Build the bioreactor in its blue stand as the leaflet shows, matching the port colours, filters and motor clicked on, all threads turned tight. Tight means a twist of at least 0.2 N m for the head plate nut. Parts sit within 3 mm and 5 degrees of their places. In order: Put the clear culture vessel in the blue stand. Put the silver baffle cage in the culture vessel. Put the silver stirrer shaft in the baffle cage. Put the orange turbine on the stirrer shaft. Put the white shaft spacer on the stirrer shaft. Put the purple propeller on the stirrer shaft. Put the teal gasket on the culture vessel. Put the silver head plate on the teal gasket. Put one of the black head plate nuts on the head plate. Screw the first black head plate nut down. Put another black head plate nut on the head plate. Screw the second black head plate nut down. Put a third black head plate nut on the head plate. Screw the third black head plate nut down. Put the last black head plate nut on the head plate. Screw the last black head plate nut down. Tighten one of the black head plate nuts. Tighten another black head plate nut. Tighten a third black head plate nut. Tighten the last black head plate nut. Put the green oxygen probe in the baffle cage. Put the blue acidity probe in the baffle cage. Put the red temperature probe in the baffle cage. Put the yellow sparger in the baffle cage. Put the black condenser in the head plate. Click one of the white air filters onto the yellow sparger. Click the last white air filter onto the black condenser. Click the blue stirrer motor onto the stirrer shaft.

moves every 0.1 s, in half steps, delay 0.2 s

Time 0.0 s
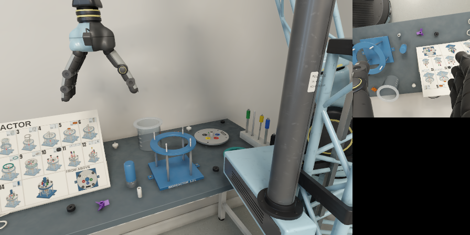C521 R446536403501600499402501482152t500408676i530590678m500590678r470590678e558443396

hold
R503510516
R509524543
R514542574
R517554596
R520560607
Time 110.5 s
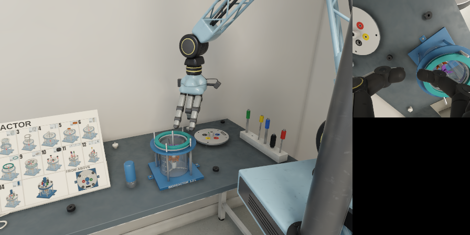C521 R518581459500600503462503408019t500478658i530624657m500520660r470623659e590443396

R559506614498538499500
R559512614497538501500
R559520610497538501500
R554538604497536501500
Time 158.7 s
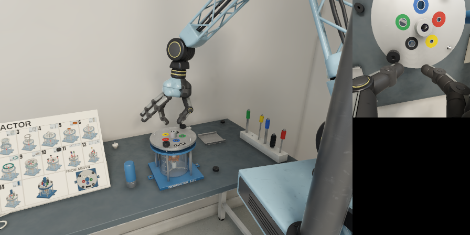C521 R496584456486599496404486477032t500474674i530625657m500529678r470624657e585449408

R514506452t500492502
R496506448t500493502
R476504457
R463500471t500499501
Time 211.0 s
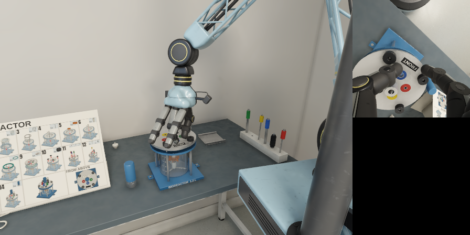C521 R502585421493599487448485416034t500472675i530625657m500529678r470624657e594445402

R540502499t500496501
R534504500
R525510508t500496502
R511508510
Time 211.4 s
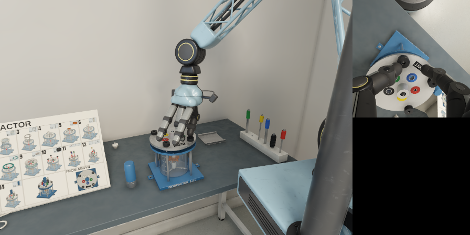C521 R508585424493599487449485416035t500470675i530625657m500529678r470624657e597444401

R505504504
Rt500501499
Rt500502499
R500498500500504500500
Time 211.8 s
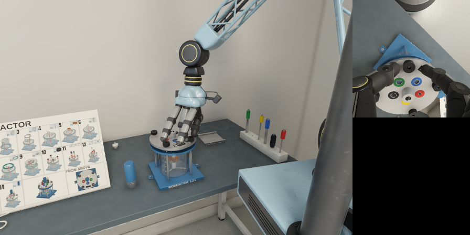C521 R511586425493599487448485416038t500467677i530625657m500529678r470624657e598444401

R500496500503528499500
R502492501503554499500t500501500
R501490498503576499500
R503490499501588498500
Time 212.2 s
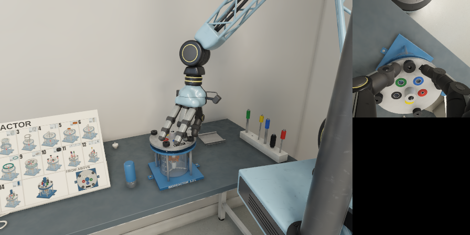C521 R511586426492599489438486423037t500468676i530625657m500529678r470624657e598443399

R500492500501590498500
R500494500501586498500
R500498500501582498500
R501500498501580496500
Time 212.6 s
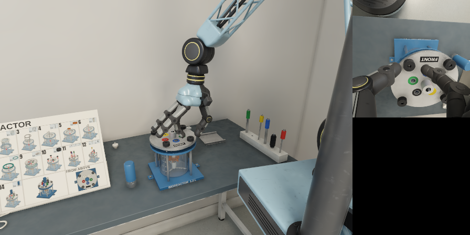C521 R511584426489599495405488472036t500469676i530625657m500529678r470624657e594439386

R500500500501578496500
R500500500501576498500
R500502500498574499500
R500502500499574497500
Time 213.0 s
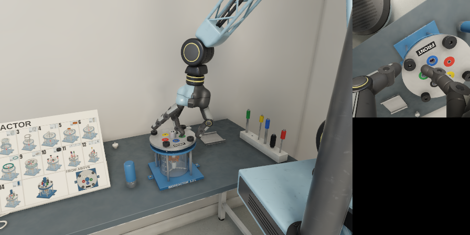C521 R511584426491600502405491528036t500469676i530625657m500529678r470624657e591438380

R500502500499574497500
R500500500499576497500
R500502500498578499500
R500502500498578499500
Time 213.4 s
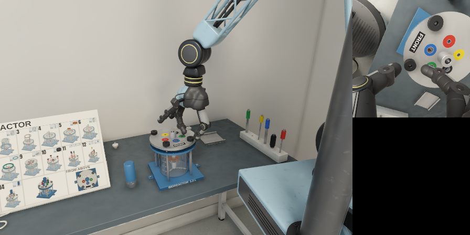C521 R511584426495600505432493573036t500469676i530625657m500529678r470624657e589438378

R500504500498580499500
R500506500498582499500
R499510502498582499500
R499512502498576499500
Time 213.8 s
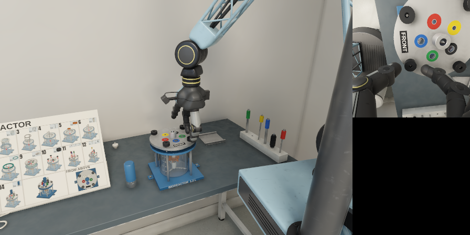C521 R511585426499600506482494598036t500469676i530625657m500529678r470624657e587438378

R500514500498568499500
R500510500500546500500
R500504500500520500500
hold
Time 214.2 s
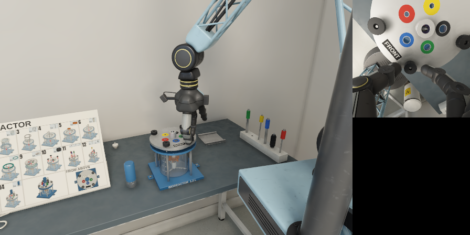C521 R511587426502600504533496594036t500469676i530625657m500529678r470624657e584439381

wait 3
Rt500502500m500499500
Rt500505500m500496500
hold
Rt500505500m500496500
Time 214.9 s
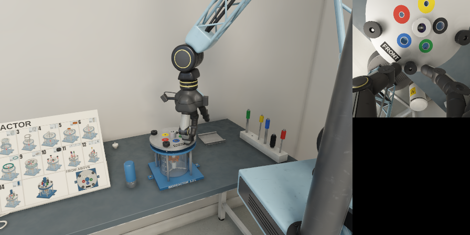C521 R511588426502600504537496593035t500470676i530625657m500528678r470624657e583440381

Rt500505500m500496500
Rt500505500m500496500
Rt500499500m500496500
Rt500499500m500496500
Rm500496500
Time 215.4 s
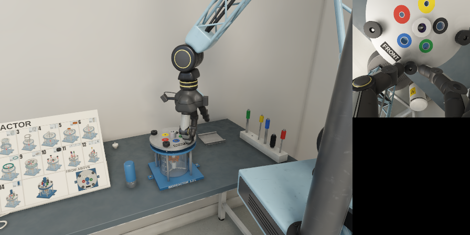C521 R511588426502600504537495593024t500475676i530625657m500523678r470624657e583440381

Rm500496500
Rt500506498i500498502m500493497r500499501
Rt500515495i500493506m500481492r500494505
Rt500523491m500470485r500493506
R500500500t500522491i500492506m500469485r500493506
R500500500500508500500t500522491i500492506m500468485r500492506
